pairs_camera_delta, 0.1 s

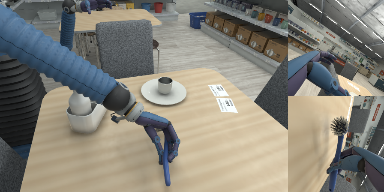R 59 186 554, 27 94 -19, 91 -19 36, 5, tips 22 35 144, 23 55 142, 5 55 143, -10 48 137. L -253 -502 1063, 64 54 -55, -77 54 -35, 116, tips 15 27 139, 23 -111 142, 6 -111 142, -11 -111 137. Camera 1282, 1 -80 -60

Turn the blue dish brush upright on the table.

R: position x=+0 y=+10 z=+8 rotation rx=+0.1 ry=-0.7 rz=+0.9 grip=-5 thumb thumb_x=+0 thumb_y=+12 thumb_z=-2 index index_x=-1 index_y=-9 index_z=-4 middle middle_x=+0 middle_y=-7 middle_z=-3 ring ring_x=+0 ring_y=-1 ring_z=+0 | L: position x=+0 y=+0 z=+0 rotation rx=-0.1 ry=+0.0 rz=+0.0
